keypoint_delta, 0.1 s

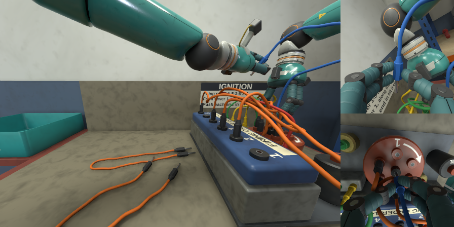R 328 83 345, -20 97 -15, 18 -11 -98, 2, tips 0 -9 143, 12 9 147, -12 10 147. L 276 -69 380, 89 1 46, 37 58 -73, 10, tips 0 14 145, 12 -12 147, -12 -12 147. Base. Head -4 13. Camera 1070, 0 23 97, 100 0 0

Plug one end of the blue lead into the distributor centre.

R499502502502500491502500500t500520489i500481490m500481490 L492501498496494506504506492t500486494i500511496m500512496
